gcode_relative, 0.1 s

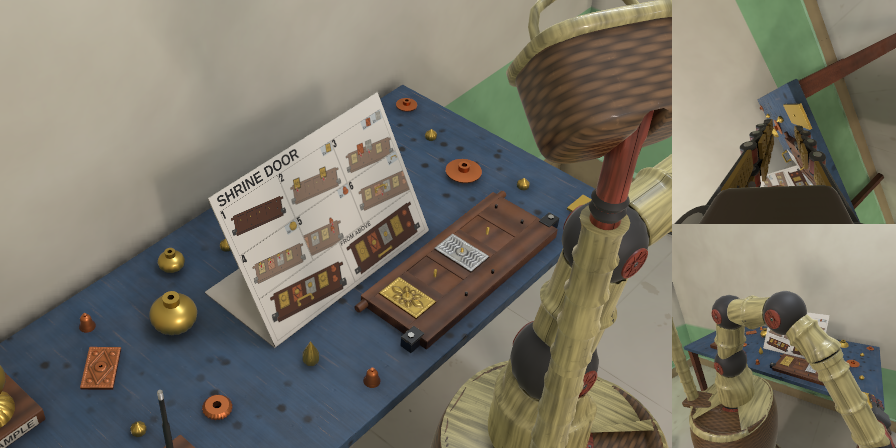R 75 -572 67, 91 -20 -37, -25 46 -86, 34. Base. Camera -198 1003 1422, 38 -62 -69, -85 -52 1

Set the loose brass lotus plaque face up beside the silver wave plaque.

G91 G1 X-3.7 Y0.5 Z-6.7 A-5.6 B-3.3 C0.8 S34.4
